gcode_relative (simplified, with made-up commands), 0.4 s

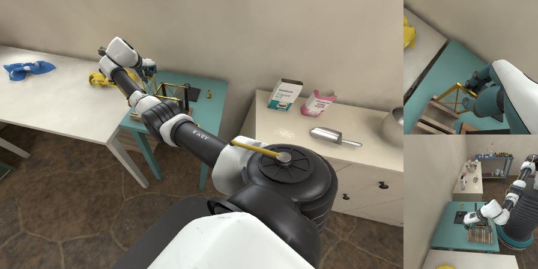R 703 -361 133, 4 -7 -100, 48 -87 9, 5, tips 15 38 124, 24 57 125, 6 58 125, -10 40 66, -22 39 59. Base. Head -47 51. Camera 75 -58 581, 38 -45 -81, -72 -69 5

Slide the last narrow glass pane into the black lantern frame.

G91 G1 X0.0 Y-0.2 Z-1.1 A0.0 B0.0 C0.0 S0.0
M100 (thumb) -0.1 2.4 -0.7
M100 (index) -0.6 -1.4 0.3
M100 (middle) 0.0 -1.8 0.3
